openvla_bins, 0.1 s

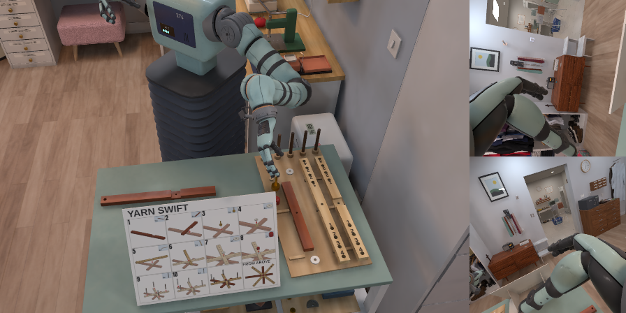R -316 -417 1233, 75 66 -7, -56 57 -61, 81, tips 13 -10 103, 18 89 104, 3 90 105. L 111 17 1115, 49 80 35, 27 -53 81, 81, tips 13 10 103, 18 -89 104, 3 -90 105. Base. Camera 1185, -1 -70 -72

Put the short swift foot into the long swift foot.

128 128 128 128 128 128 255 128 128 128 128 128 128 128 128 128 134 126 128 137 140 128 255 128 128 128 128 128 128 128 128 128 128 128 128
